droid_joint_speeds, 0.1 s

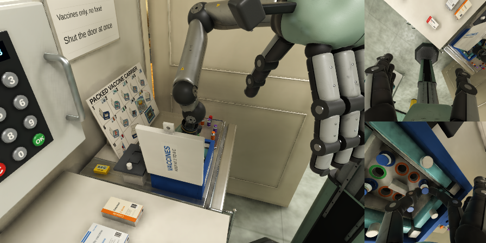R joints 78 56 -121 110 -66 -34 -135, 391 -390 75, 7 -31 -95, 18 -93 31, 12, tips 0 -16 145, 23 97 133, 0 14 147, -23 95 136. L joints 133 23 -96 114 -84 41 -88, 406 60 526, 0 0 -100, 0 -100 0, 126, tips 0 76 145, 23 -74 147, 0 -74 147, -23 -74 147. Torso joints 934. Base. Camera 595 230 665, -26 -78 -57, -95 31 1

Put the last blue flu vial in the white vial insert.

[0.00, 0.00, 0.00, 0.00, 0.00, 0.00, 0.00, 1.00, 0.000, 0.000, 0.000, 0.000, 0.000, 0.000, 0.000, 0.000, 0.000, 0.000, 0.000, 0.000, 0.00, 0.00, 0.00, 0.00, 0.00, 0.00, 0.00, 0.00, 0.000, 0.000, 0.000, 0.000, 0.000, 0.000, 0.000, 0.000, 0.000, 0.000, 0.000, 0.000, 0.000, 0.000, 0.000, 0.00]
